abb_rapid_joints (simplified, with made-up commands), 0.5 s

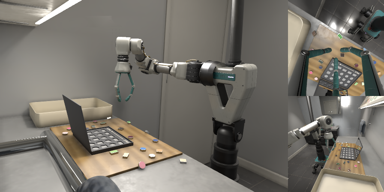R joints 99 85 -69 131 106 -107 -42, 413 -399 997, 0 0 -100, -1 100 0, 33, tips 0 -23 200, 20 11 200, -20 11 200. Torso joints 274. Base. Camera 968 600 1228, -57 -80 -18, -82 57 4
MoveAbsJ [98.9,84.7,-69.3,130.9,106.1,-107.4,-41.7], v10, fine, tool0;
g_MoveTo 33.2;
Set_thumb [0.0,-23.1,199.8];
Set_index [19.9,11.4,199.6];
Set_middle [-19.9,11.4,199.6];
Set_torso [273.6];
Set_base [0.0,0.0,0.0];

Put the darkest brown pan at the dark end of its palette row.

MoveAbsJ [96.6,80.7,-76.1,132.9,99.9,-100.6,-53.0], v150, fine, tool0;
g_MoveTo 34.9;
Set_thumb [0.0,-23.9,199.7];
Set_index [20.0,11.4,199.6];
Set_middle [-20.0,11.4,199.6];
Set_torso [274.9];
Set_base [0.0,0.2,0.0];
